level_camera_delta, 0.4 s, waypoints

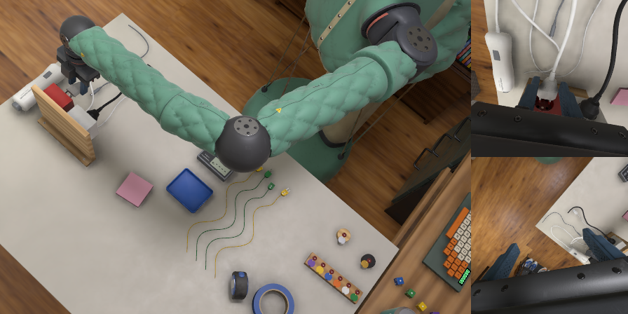R -16 939 954, 0 100 0, 24 0 -97, 110. L -230 1253 693, -12 99 -12, 76 1 -65, 34. Camera 1388, 15 92 37, 99 -16 0

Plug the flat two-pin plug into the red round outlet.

R500500500500500500500 L488502486500500501466
